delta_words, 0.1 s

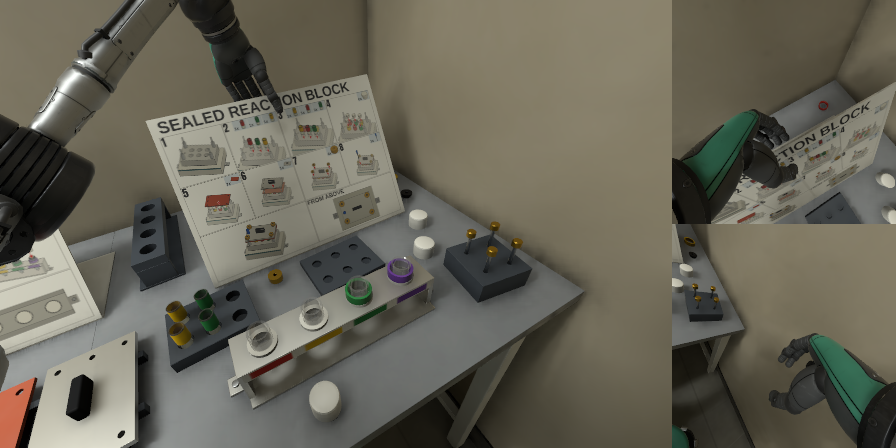R 354 166 67, -1 100 0, 50 0 86, 46, tips 15 16 124, 24 77 125, 6 77 125, -10 40 66, -21 39 59. L -128 150 563, 43 88 -18, 33 -34 -88, 39, tips 15 -20 124, 21 -74 126, 4 -75 125, -12 -75 122, -28 -76 109. Base. Head 22 25. Camera 393, -5 61 79, 100 9 0

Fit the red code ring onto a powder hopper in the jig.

R right 0 close 1t500501500m500500500r500500499l499500500 L right 0 tipaway 0 close 7t500496500i500505500m500504500r500504500l500504500 B500500500
